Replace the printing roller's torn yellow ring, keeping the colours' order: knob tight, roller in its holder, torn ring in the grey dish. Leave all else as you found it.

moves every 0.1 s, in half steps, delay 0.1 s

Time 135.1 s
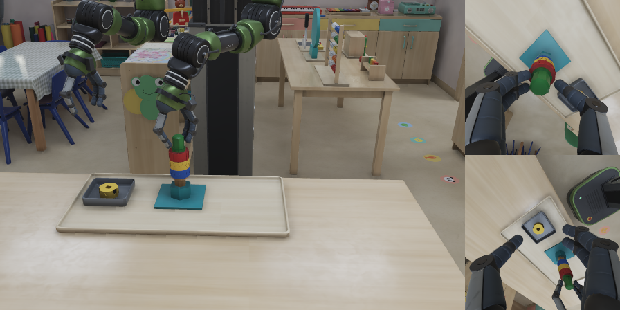C525 R401604556500600500552499586063t500459646i512539647m488539646e432568652 L464622539505600504425507435038t500528645i512473646m488473647e522559621

L501498504500502500500t500495500i500505500m500505500
hold
L503498503500504500500m500505500
L502498501t500495500i500505500m500505500
L502498501500504500500t500495500i500505500m500505500
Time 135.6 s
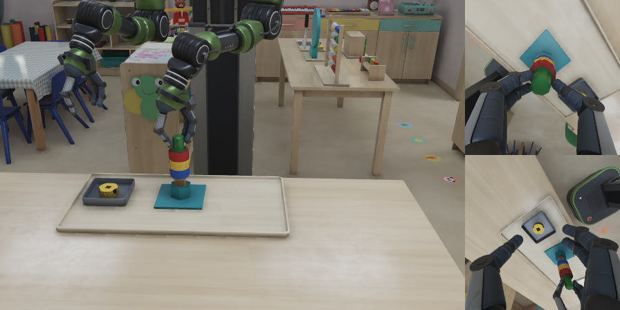C525 R401604556500600500552499586063t500459646i512539647m488539646e432568652 L464622539506600504424507436027t500523645i512478647m488478647e522559621

L501498502500506500500i500505500m500505500
L501498502500512500500t500495499i500504499m500504499
L501500502500528500500t500483493i500514495m500514495
L503500503500564500500t500471485i500523490m500522490
L503500503500602500500t500469482i500526488m500525488
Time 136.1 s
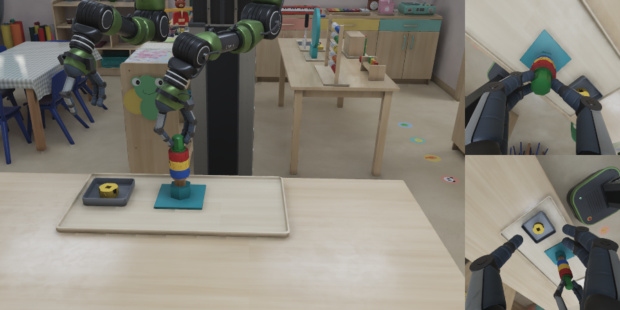C525 R401604556500600500552499586063t500459646i512539647m488539646e432568652 L464622540507600503415507448021t500519645i512480646m488481646e522558620

L501498504500630500500m500526489
L499496504500642500500t500471485i500526489m500526489
L501496504501646502500t500471485
L501496504502648501500
L501496502502648501500
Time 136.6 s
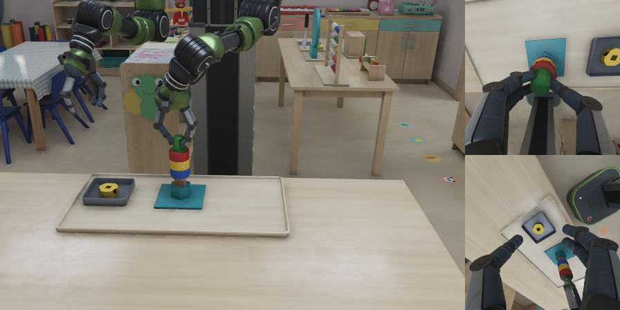C525 R401604556500600500552499586063t500459646i512539647m488539646e432568652 L465622540507600496408508538020t500518644i512480646m488481646e519552610

L501496504502648499500
L503496503502648499500
L503496503502648499500
L503496503502648499500
L505496503501648498500
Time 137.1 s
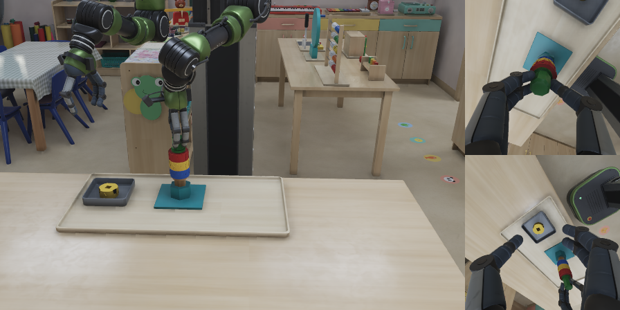C525 R401604556500600500552499586063t500459646i512539647m488539646e432568652 L465622540501600492485508598020t500518644i512480646m488481646e510540598

L505496503501648498500
L504496501499648498500
L504496501499648498500
L504496501499648498500
L504498501499648496500
